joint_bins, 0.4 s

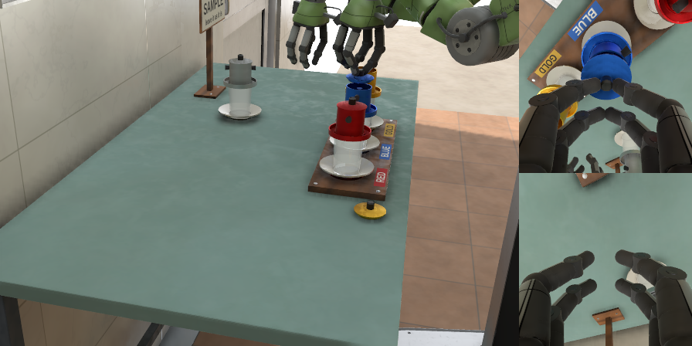R joints 26 -21 52 83 128 136 47, 418 -372 149, 10 -7 -99, 57 82 0, 22, tips 18 -19 147, 18 19 147, -18 19 146, -18 -19 147. L joints -55 -11 52 80 118 150 27, 320 -143 196, 6 -9 -99, 83 56 0, 10, tips 18 13 146, 18 -12 145, -18 -7 143, -18 7 144. Torso joints 808. Base. Camera 496 1211 557, 2 -91 -42, -100 -3 2

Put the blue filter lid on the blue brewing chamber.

128 128 129 129 126 131 126 44 128 128 128 128 128 128 128 128 128 128 128 128 128 127 130 128 127 129 127 0 128 128 128 128 128 128 128 128 128 128 128 128 126 128 128 128
